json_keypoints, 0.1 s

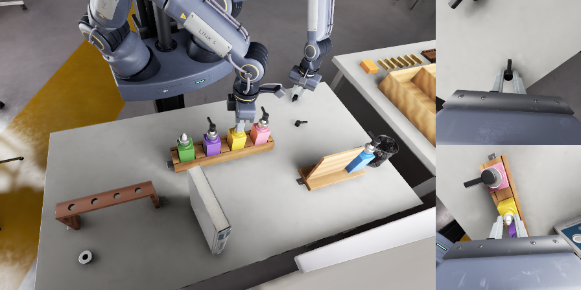R 460 69 140, 0 0 -100, 92 -39 0, 24. L 342 425 16, 0 0 -100, -85 -52 0, 18. Base. Camera 826 -215 693, -48 28 -83, 44 90 5
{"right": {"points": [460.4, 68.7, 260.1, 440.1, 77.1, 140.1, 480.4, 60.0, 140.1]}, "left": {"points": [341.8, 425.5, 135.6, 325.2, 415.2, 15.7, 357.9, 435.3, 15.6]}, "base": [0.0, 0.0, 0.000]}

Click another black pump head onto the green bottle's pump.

{"right": {"points": [460.2, 67.4, 281.7, 431.6, 79.6, 161.5, 490.3, 54.6, 161.9]}, "left": {"points": [342.0, 425.5, 142.5, 330.3, 418.3, 22.6, 353.0, 432.1, 22.5]}, "base": [0.0, 0.1, 0.000]}
